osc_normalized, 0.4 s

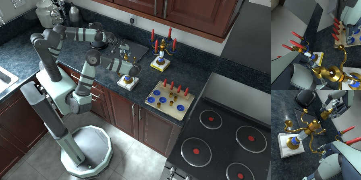R 492 -222 231, 0 0 -100, 71 71 0, 61, tips 13 -11 103, 13 89 104, 5 37 62, -9 34 55. L 540 -68 291, 1 0 -100, -91 41 -1, 15, tips 13 -20 104, 13 -57 105, 6 -38 53, -8 -36 47. Base. Camera -92 -902 1212, 40 47 -78, 75 -66 -1

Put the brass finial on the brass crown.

[0.000, 0.000, 0.000, 0.000, 0.000, 0.000, -0.51, 0.000, 0.000, 0.000, 0.000, 0.000, 0.000, 0.000, 0.000, 0.000, 0.000, 0.000, 0.000, 0.005, -0.010, -0.012, 0.000, 0.000, 0.000, 0.99, 0.000, 0.000, 0.000, 0.000, 0.000, 0.000, 0.000, 0.000, 0.000, 0.000, 0.000, 0.000, 0.000, 0.000, 0.000]
